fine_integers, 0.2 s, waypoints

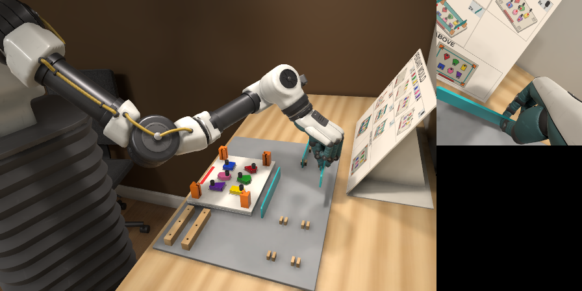R 454 -612 107, 1 0 -100, 23 -97 0, 0, tips 15 40 124, 17 54 125, 6 44 68, -10 40 60, -21 39 55. Base. Camera -185 -914 559, 60 63 -49, 68 -73 -10
45393,-61152,10676,31161,3639,82,0,1501,3964,12387,1656,5354,12514,644,4364,6778,-960,3999,5995,-2115,3945,5451,0,0,0

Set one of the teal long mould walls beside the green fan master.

44090,-56499,11741,31212,3652,25,0,1616,5104,11980,1846,4289,12098,643,4362,6521,-964,4055,5818,-2097,3990,5345,6,6,1
